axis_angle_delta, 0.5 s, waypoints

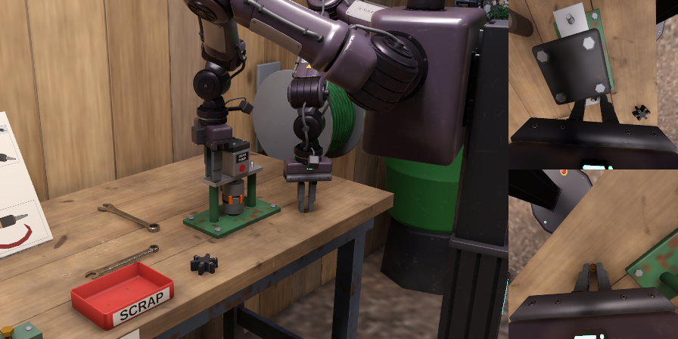R 308 -80 16, -1 0 -100, 82 57 0, 13. L 468 98 130, 0 0 -100, -81 58 0, 26. Base. Camera -168 1164 578, 42 -84 -33, -89 -45 1

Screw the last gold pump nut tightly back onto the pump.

right position: 0.0 0.0 0.0; rotation: 0.66 -0.75 -0.09 0.1; gripper: 0.0
left position: 0.0 0.0 1.8; rotation: 0.42 -0.51 0.75 0.7
base: 0.0 0.0 0.0
